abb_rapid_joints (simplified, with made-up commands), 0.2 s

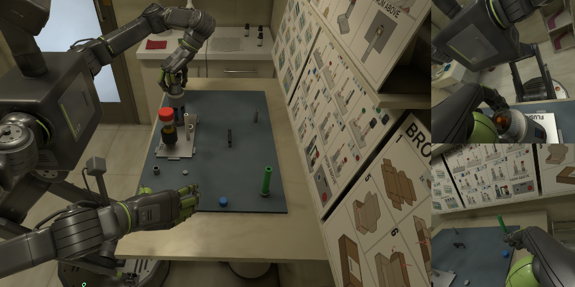R joints 74 98 -67 118 -48 41 -154, 402 -280 180, -1 82 -57, 100 1 -1, 96, tips 15 -12 123, 21 106 124, 4 106 125, -13 107 122, -28 104 102. L joints 109 44 -91 96 142 -103 -90, 358 167 178, 0 0 -100, 87 49 0, 41, tips 15 -18 124, 24 -74 126, 6 -74 125, -10 -40 66, -22 -39 59. Torso joints 341. Base. Camera 518 -675 674, -2 74 -67, 100 2 0
T_ROB_R: MoveAbsJ [73.6,97.5,-66.8,118.4,-48.2,41.5,-154.3], v10, fine, tool0;
T_ROB_R: g_MoveTo 96.0;
T_ROB_R: Set_thumb [15.0,-12.1,123.1];
T_ROB_R: Set_index [21.1,105.7,124.2];
T_ROB_R: Set_middle [4.0,106.3,125.3];
T_ROB_R: Set_ring [-12.5,106.7,121.6];
T_ROB_R: Set_little [-28.1,104.4,102.2];
T_ROB_L: MoveAbsJ [108.7,44.1,-90.9,96.4,142.4,-102.7,-89.7], v10, fine, tool0;
T_ROB_L: g_MoveTo 41.1;
T_ROB_L: Set_thumb [15.3,-17.6,124.5];
T_ROB_L: Set_index [24.1,-73.9,125.6];
T_ROB_L: Set_middle [6.4,-73.7,125.0];
T_ROB_L: Set_ring [-9.8,-40.3,65.7];
T_ROB_L: Set_little [-21.6,-39.2,59.1];
Set_torso [341.3];
Set_base [0.0,0.0,0.0];

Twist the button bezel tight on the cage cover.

T_ROB_R: Set_thumb [14.9,-12.0,123.1];
T_ROB_L: g_MoveTo 32.2;
T_ROB_L: Set_thumb [15.3,-20.5,124.5];
T_ROB_L: Set_index [23.2,-70.8,125.7];
T_ROB_L: Set_middle [6.4,-66.6,125.1];
T_ROB_L: Set_ring [-9.9,-40.3,65.0];
T_ROB_L: Set_little [-21.4,-39.2,58.8];
